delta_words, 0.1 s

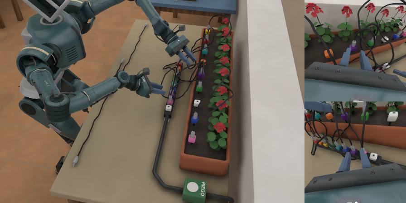R 41 903 992, 83 50 24, 30 -3 -95, 28. L 180 828 1110, 66 49 -57, -67 4 -74, 28. Base. Camera 1000, 0 70 71, 100 0 0

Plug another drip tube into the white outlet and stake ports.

R left 26 up 22 near 27 tipnear 5 ccw 4 tipleft 5 L left 35 up 12 away 18 tipaway 8 cw 4 tipleft 3 B500500500
